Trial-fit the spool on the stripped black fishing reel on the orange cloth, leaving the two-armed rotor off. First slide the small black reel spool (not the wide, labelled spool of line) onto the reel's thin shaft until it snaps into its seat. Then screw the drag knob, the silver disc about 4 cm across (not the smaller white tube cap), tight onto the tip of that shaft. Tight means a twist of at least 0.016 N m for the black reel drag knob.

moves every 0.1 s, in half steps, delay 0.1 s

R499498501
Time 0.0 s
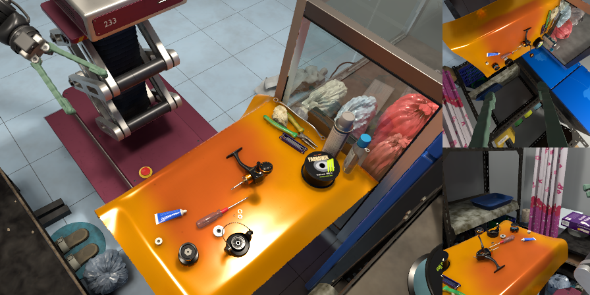C555 R435653390577540450563457564096e364545405

R499504501
R499516501e516518485
R497532503e516534485
R497546503e514548483
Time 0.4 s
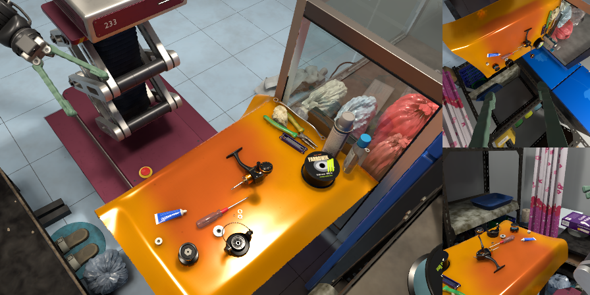C555 R435657390577540450563457564096e364550405

R499548501e514550483
R499544501e516546485
R499538501e517538486
R499536501e516536487
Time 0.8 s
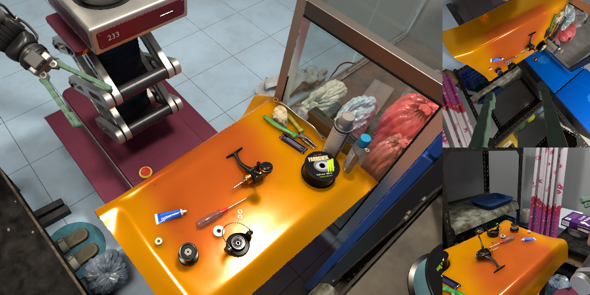C555 R435667390577540450563457564096e364560404

R499536501e516536487
R496538501e517538486
R497532500e519532487
R499518501e520518492
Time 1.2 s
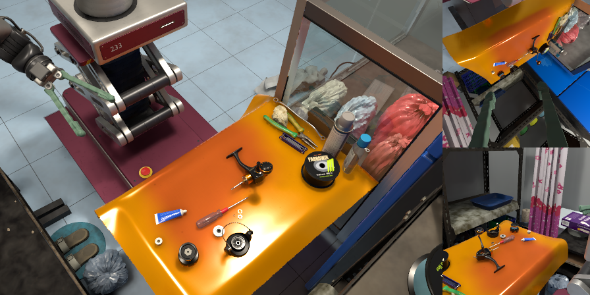C555 R435675390577540451563457564096e364566404

hold
hold
hold
hold
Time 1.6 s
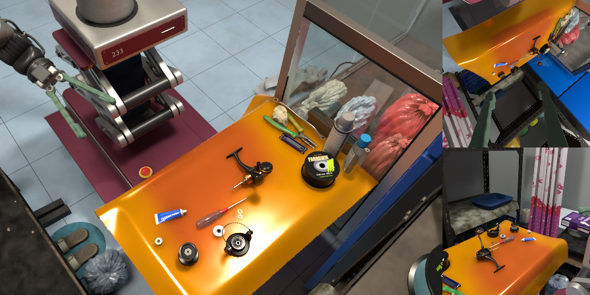C555 R435676390577540450563457564096e364568405

hold
R517510478497494503474
R536520451493488507500
R552528433490484510500
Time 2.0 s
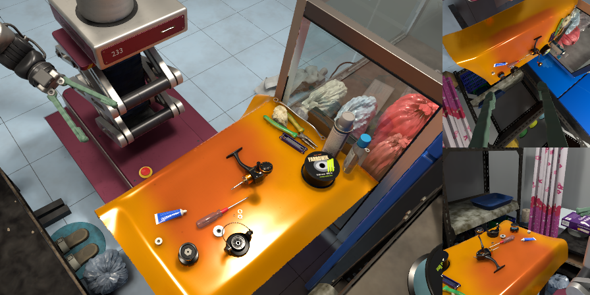C555 R438678387578540452562459567091e366569403

R556532426487482510500
R559532423489482511500
R560532419489482511500
R559534420489482511500
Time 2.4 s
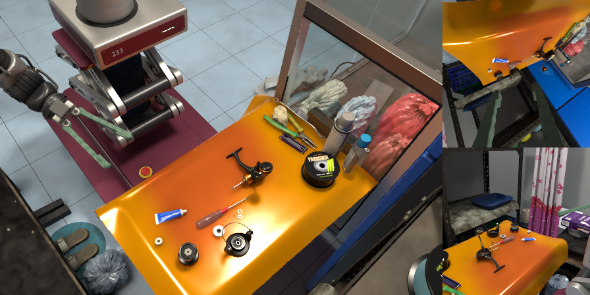C555 R452686368582543461553471579070e383572390

R559534420489482511500
R560532419489484511500
R559532420487484513500
R559534420487482513500
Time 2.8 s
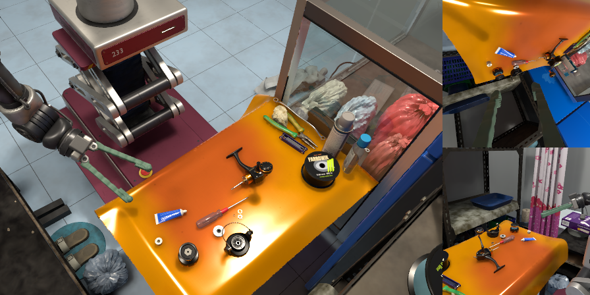C555 R466693350583546469543482589070e398577381

R557534421489482511500
R557534421489484511500
R557532421487484513500
R553530428489484511500
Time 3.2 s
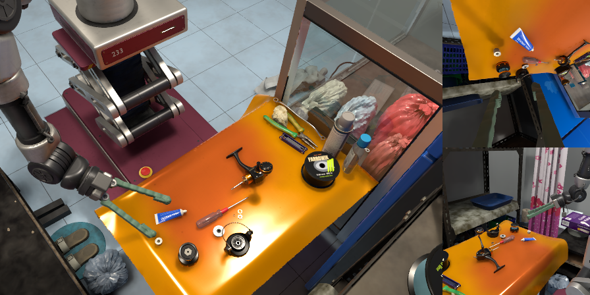C555 R479701332583551477530493595070e412585376

R544526440490486510500
R532518455491490508500
R520510472494494506500
R507506487
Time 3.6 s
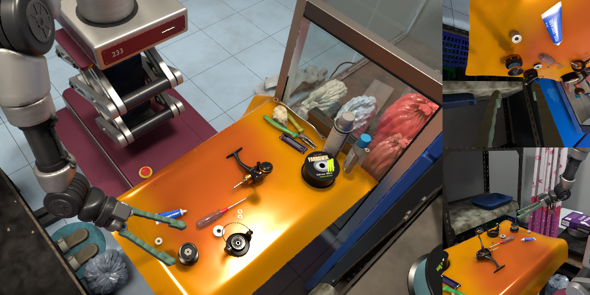C555 R487705322582554482522499597070e420590374

hold
hold
R499498501
R500502503
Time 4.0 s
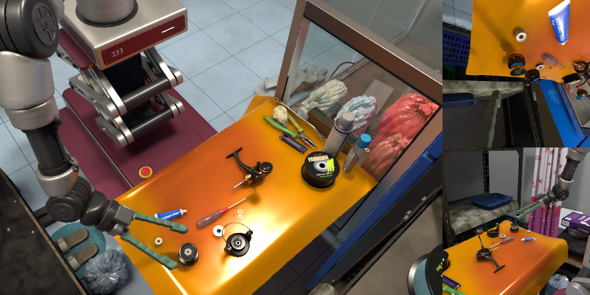C555 R487706321582554482522500598070e421592373

R503520509
R507542513
R508554514
R510550513
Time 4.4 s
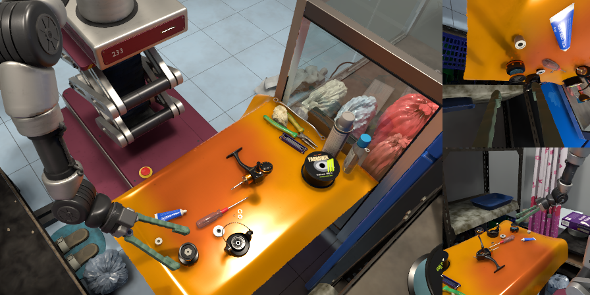C555 R489714322582554482522500598070e422599372

R510540510
R510532504
R510528502
R508522500
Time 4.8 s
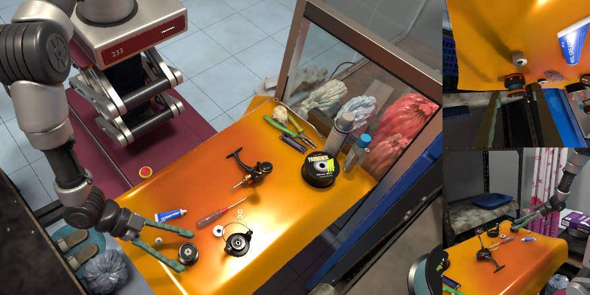C555 R491722323582554482522500598070e423607372

R504512501
hold
hold
R497498503500500500460
R497498503500500500460
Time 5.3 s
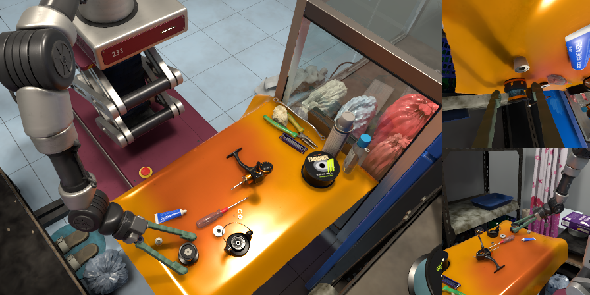C555 R492724323582554482522500598070e424608372

R499498501500500500460
R500498503500500500460
R500498503500500500490
R500498503500500500490
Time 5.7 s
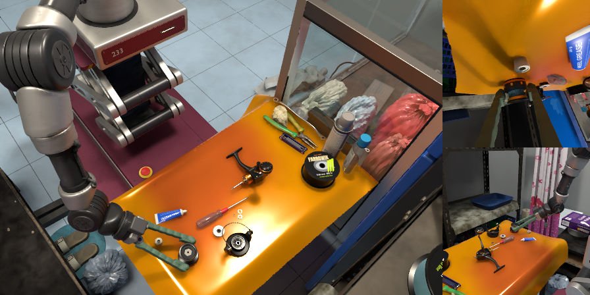C555 R492724323582555482522500598051e424608372

R500498503499500499490
hold
R497498503
hold
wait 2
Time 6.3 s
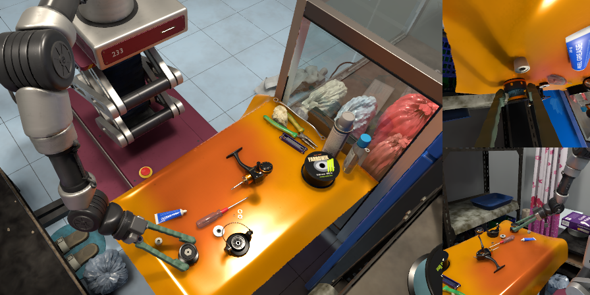C555 R492724323582554481522500598051e423609372

hold
hold
R499498504
hold
R499496504
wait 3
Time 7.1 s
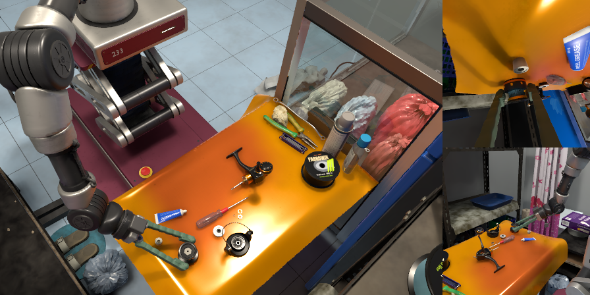C555 R492724323582554481522500598051e423608372

R499468501
R500438503499498501500
R501432510486488506500
R507446518474474508500
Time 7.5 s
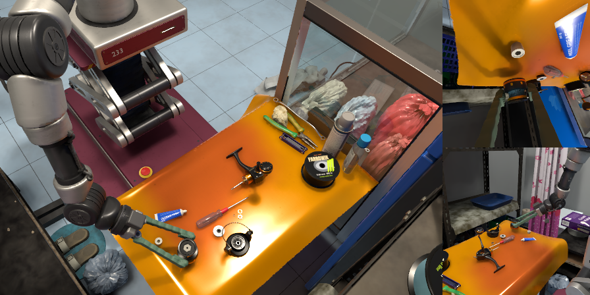C555 R492714324581555482519505598051e423598372

R508464523467466510500
R507478524462462512500
R507486524460460514500
R508488526462460512500
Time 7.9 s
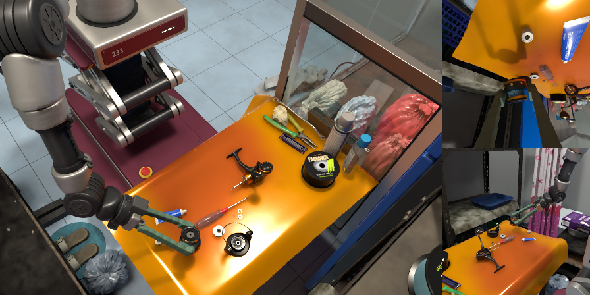C555 R494709329580558488490533594051e425591373

R508488526462460510500
R507490527462458510500
R507490527463458508500
R508490526463460508500
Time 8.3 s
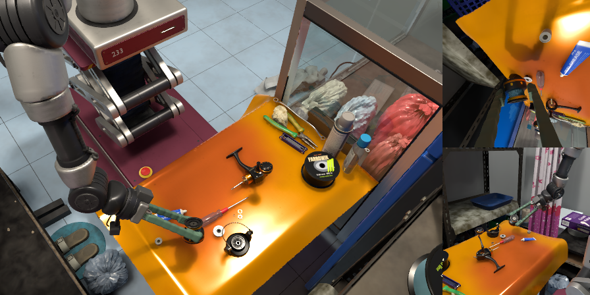C555 R496707334578562496460556573051e427587374

R508492526462458507500e533504499
R508494526463456505500
R508494526465456504500
R505494526465458504500
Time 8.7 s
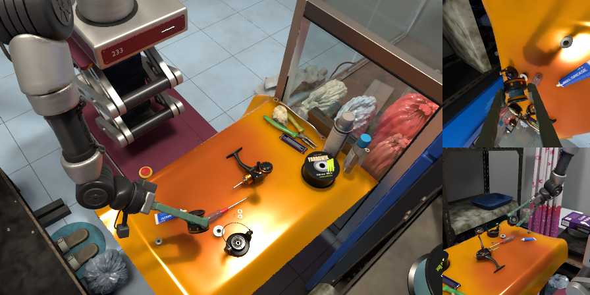C555 R498706339576565503439570537051e430584374

R505494526465458504500
R508496526466456502500
R508496526465456501500
R507496524466454500500
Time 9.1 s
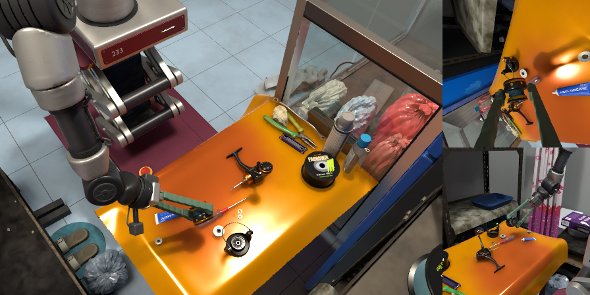C555 R500705344573568509432573496051e431581375

R505496526466454500500
R508498526467454498500
R510500527466454497500
R507502527468454495500
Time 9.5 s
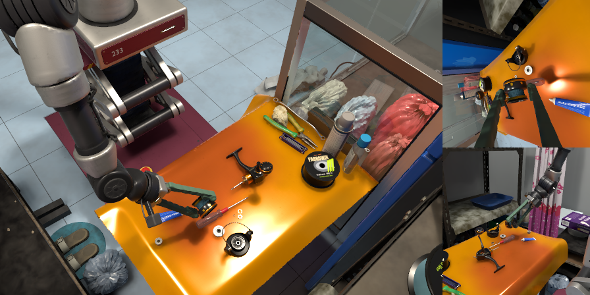C555 R502705349569571516442567454051e432580375

R507500527468454495500
R507500524469454494500e531518497
R507502524469452494500
R508504526470452493500
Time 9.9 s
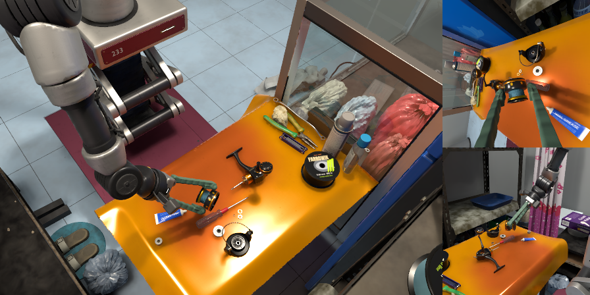C555 R503706355565573522467554422051e434580375

R507504527470452493500
R507504527472452491500
R507504524472454491500
R507506524472452488500
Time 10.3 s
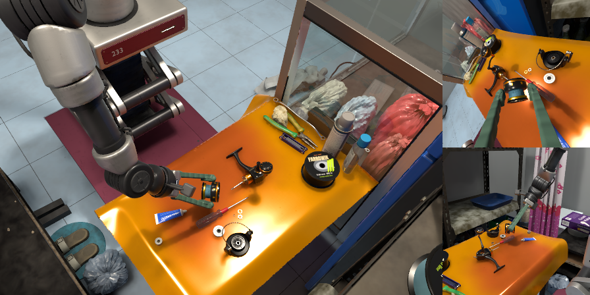C555 R505707360560574529501535406051e435581375

R507506527473452487500
R505508526473452487500
R507508524473452487500
R507510524476454487500
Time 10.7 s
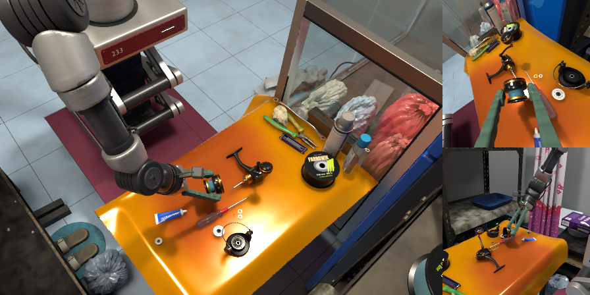C555 R507710365556575535539513409051e435584375

R505514520480462488500
R504524516486472491500
R501536510492484494500
R500542506e528556495
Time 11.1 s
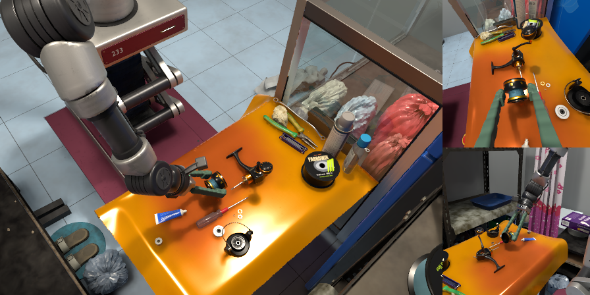C555 R508716368552576539559500419051e436590374

R500536503e527552496
R500526503
R499514501
hold
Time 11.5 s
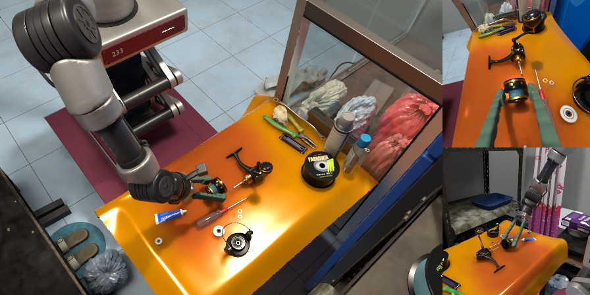C555 R508722368553576539559500419051e438596373

hold
hold
R497502503
R499506501
R499508501
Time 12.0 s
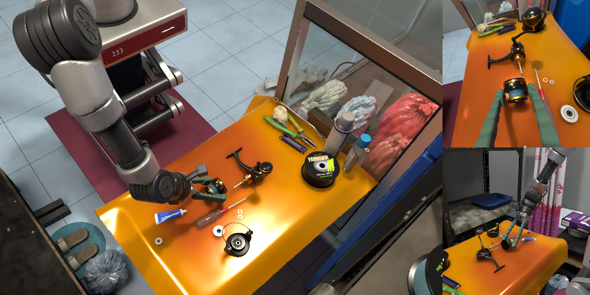C555 R508723368553576538559500419051e438596373

R499506501500498500515
hold
R499500501
hold
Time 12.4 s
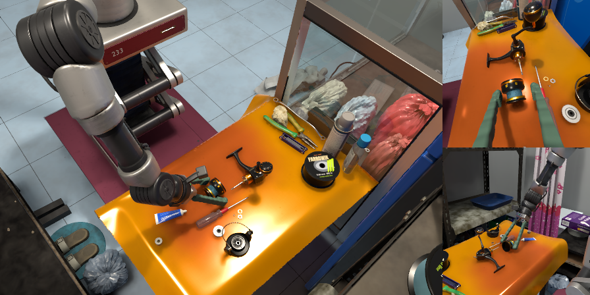C555 R508724368552576539560500420066e438598373

hold
hold
hold
R494472500
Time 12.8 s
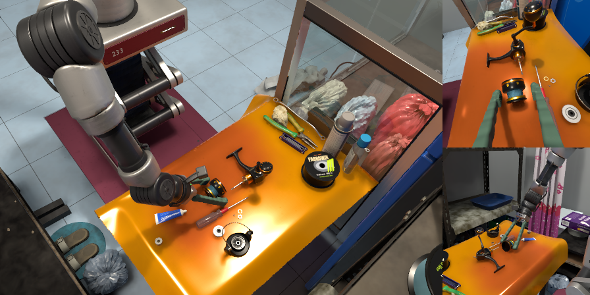C555 R508724368552576539560500420066e438598373

R492448497497500500484
R490436493494496500500
R492442491493490501500
R496460490486484503500
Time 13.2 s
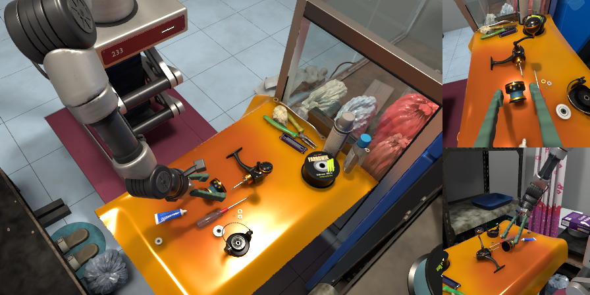C555 R507714367551577538562498421050e437586374

R499480490479478504500
R500490492474474505500
R502492490474472505500
R502490490476472504500
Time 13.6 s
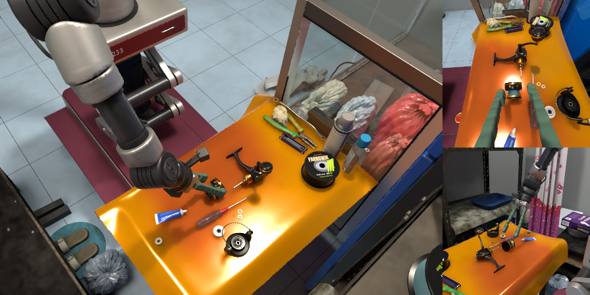C555 R507710365542585533574488434050e443578377

R499490490476474504500
R499490490474474505500
R502490490474474505500
R502492490474474505500
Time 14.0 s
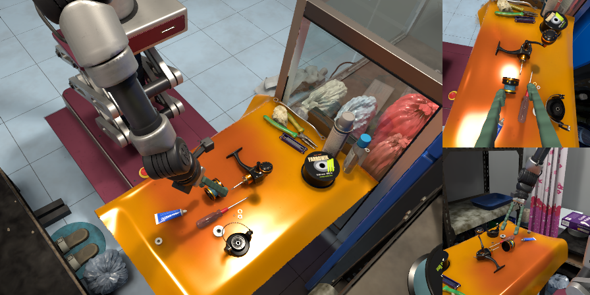C555 R507708362533591524586480454050e448572380

R502490490474474505500
R500490492476474507500
R500490489477474505500
R502490490476474504500
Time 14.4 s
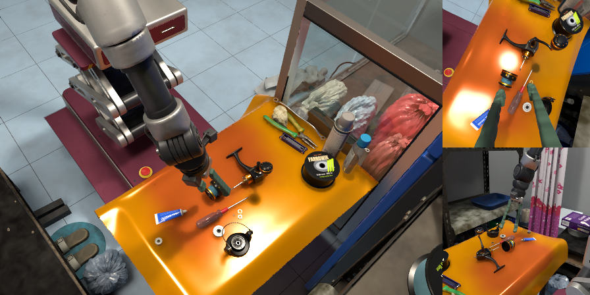C555 R507706360526596512594478476050e455566384

R500490489474474505500
R502490490474474505500
R500492489474474505500
R499496487474474505500e537510509
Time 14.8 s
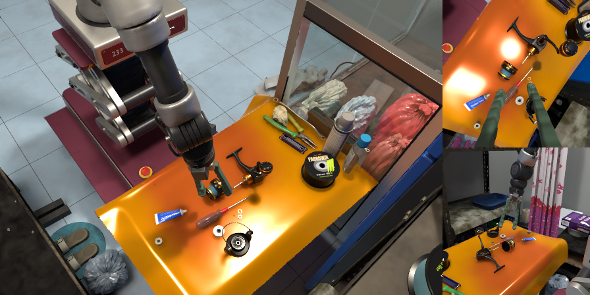C555 R508705357521598499598479500050e461562389

R500502483474474505500
R500512477474474505500
R503518475474474505500
R502524476474474505500
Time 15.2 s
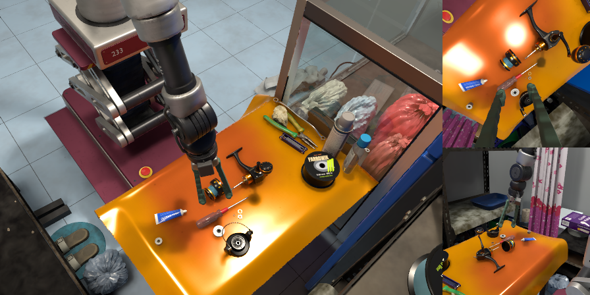C555 R508706352519597484596484523050e469562392

R500524475474474505500
R500524475476474504500
R502522473476474504500e562552515
R502518479479480504500e562552518
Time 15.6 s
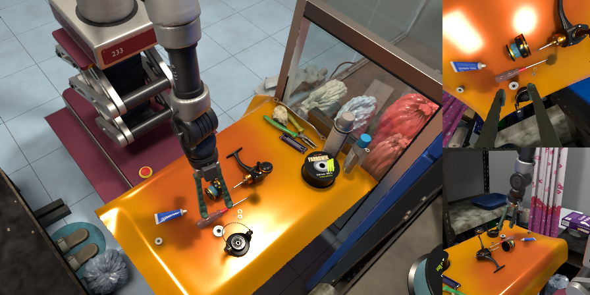C555 R509711347521594472591492541050e477566394

R503512486483484503500
R497506491
R497502500496498501500
hold
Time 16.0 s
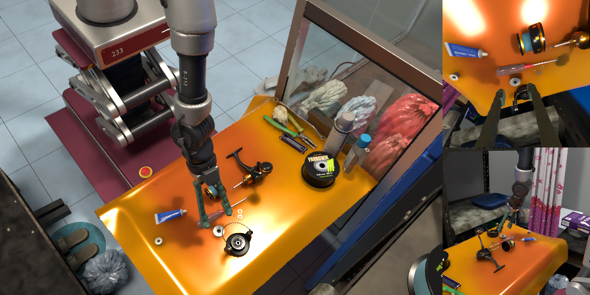C555 R509715343523591464585499552050e486572398

hold
R501514496500494500500
R506530492500486500500e492552472
R507536490500484500500
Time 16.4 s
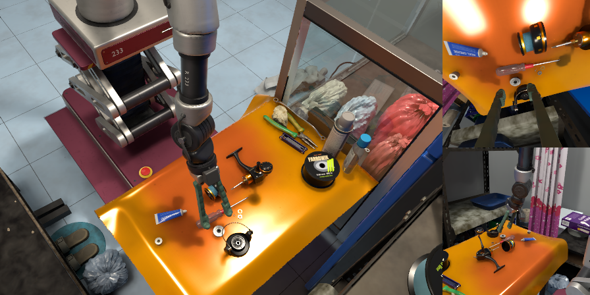C555 R509717342523591464583500555050e487575397

R506534492500484500500
R504528493500486500500
R503524494500486500500
R503514500
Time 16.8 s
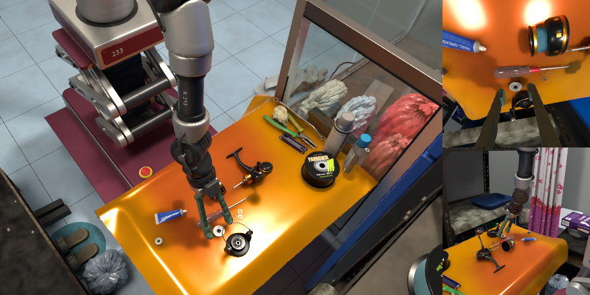C555 R511724340526591467577501563050e485581393

hold
R500498503
hold
hold
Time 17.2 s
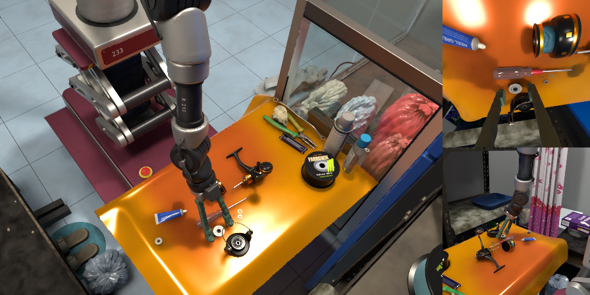C555 R511726339528591468575500566050e483583392

R499502504
R499504504
R500504503
R500504503
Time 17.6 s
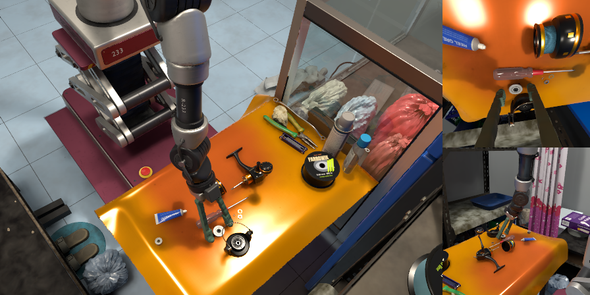C555 R511726339528591468575500566050e483583392

R499504504
R499504504
R500504503
R500502503
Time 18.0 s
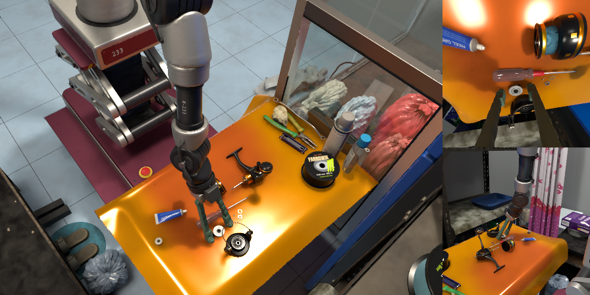C555 R511728339528591468575500566050e484585391

R500502503
R499498501
hold
hold
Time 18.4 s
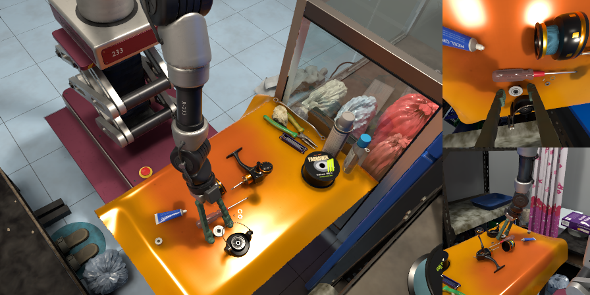C555 R511728339528591468575500566050e484584391

hold
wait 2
R500496506
R500494506501498499472
hold
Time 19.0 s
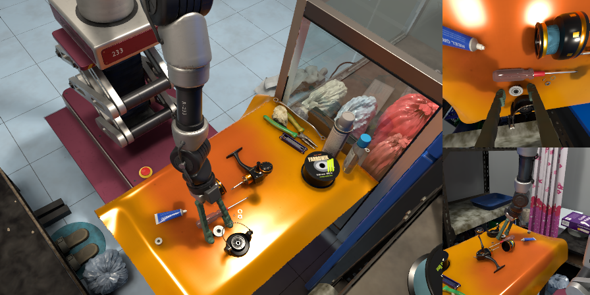C555 R511728339528591468575500566050e484584391

hold
hold
hold
hold
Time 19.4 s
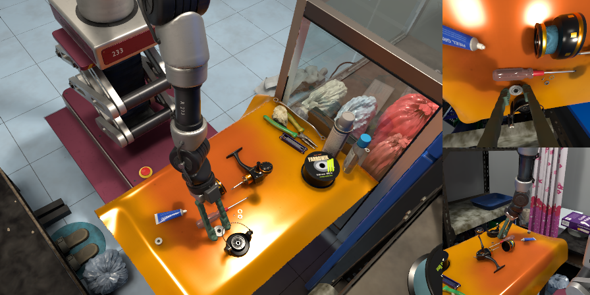C555 R511727339528591469575500567029e482584391

R499500504500500500490
hold
hold
hold
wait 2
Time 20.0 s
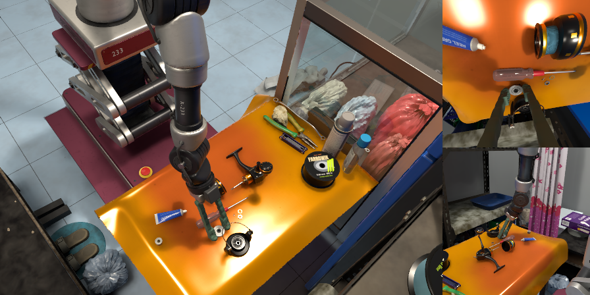C555 R511727339528591469575500567029e482584391

hold
hold
R501500504
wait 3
R490472513
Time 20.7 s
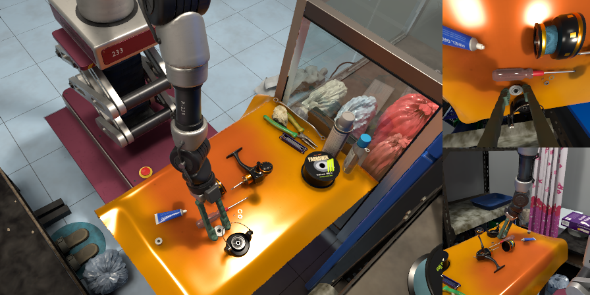C555 R512727340528591469575500567029e483584391

R481444524
R476422532
R473420541500494500500e487436518
R475440555500482500500e490454515
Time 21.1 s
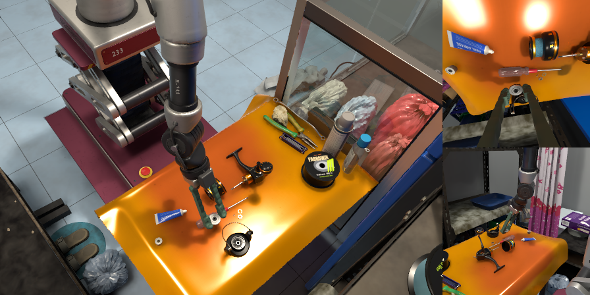C555 R507715344529590468574500567029e482573394

R481468563500472500500
R484488566501466501500
R488496568503464500500e510508502
R489500569501464499500e517514503
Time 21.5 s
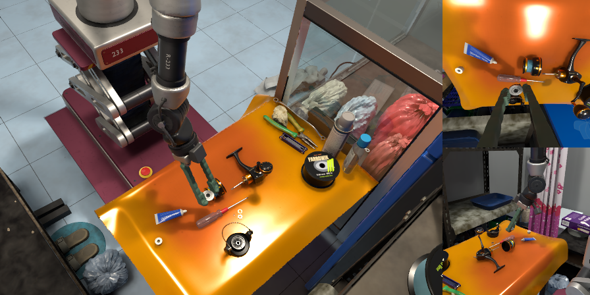C555 R503708359536590476556500583029e483563400

R489502569500464500500e523518506
R487500566500464500500e525520509
R488502568501464501500e530524513
R488510565501464501500e537534515
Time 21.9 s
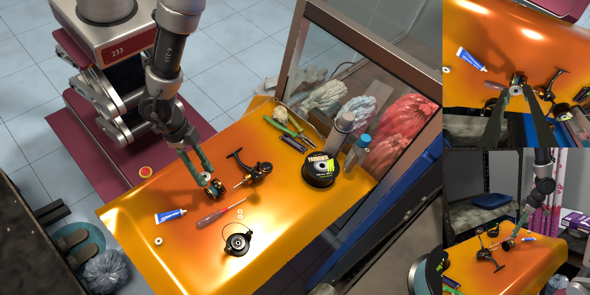C555 R501708374541590487531500595029e489565404

R488522562500468500500e545550515
R491548542501478499500e555582510
R496568521500490500500e558606510
R499564507500496500500e551600515
